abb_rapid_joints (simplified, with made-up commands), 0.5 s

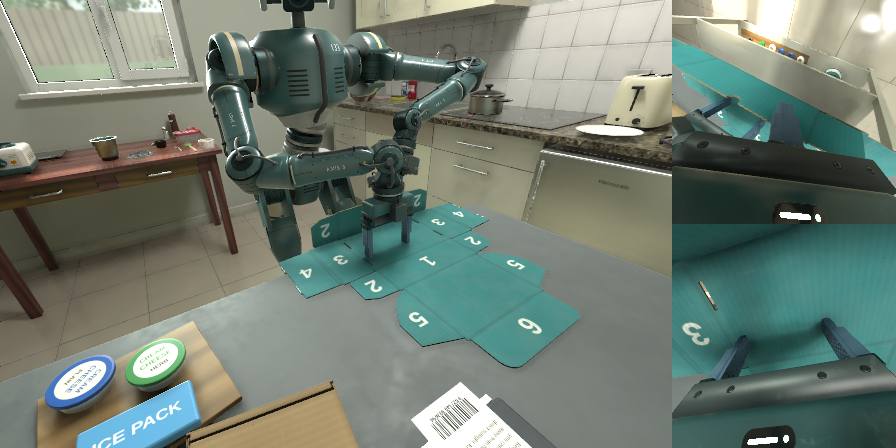R joints 50 12 -63 80 46 -96 56, 479 -33 815, 5 0 -100, 0 100 0, 100. L joints 82 48 -111 128 52 -48 97, 361 82 866, 24 -40 -88, -1 91 -41, 0. Torso joints 412. Base. Camera 948 -443 1203, -76 44 -47, 52 85 -4
T_ROB_R: MoveAbsJ [50.2,11.6,-63.0,80.3,46.2,-95.7,56.4], v10, fine, tool0;
T_ROB_R: g_MoveTo 100.0;
T_ROB_L: MoveAbsJ [81.6,47.8,-111.3,128.2,51.8,-48.2,96.5], v10, fine, tool0;
T_ROB_L: g_MoveTo 0.0;
Set_torso [412.1];
Set_base [0.0,0.0,0.0];

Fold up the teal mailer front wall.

T_ROB_R: MoveAbsJ [49.7,11.5,-63.5,78.8,46.0,-94.0,55.2], v20, fine, tool0;
T_ROB_R: g_MoveTo 100.1;
T_ROB_L: MoveAbsJ [84.0,41.3,-112.8,108.0,80.9,-41.1,69.9], v200, fine, tool0;
Set_torso [411.2];
Set_base [0.1,0.0,0.0];
